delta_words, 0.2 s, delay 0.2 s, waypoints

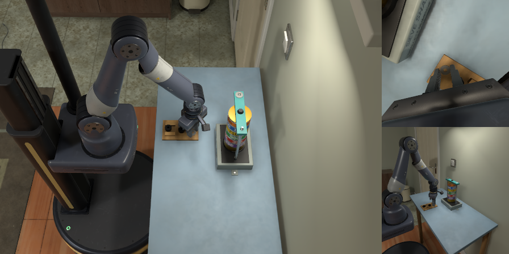R 17 1264 789, 0 100 0, -66 0 -75, 25. Base. Camera 1284, 1 84 54, 100 -1 0

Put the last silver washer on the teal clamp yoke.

R right 1 up 6 tipaway 0 close 10 B500500500
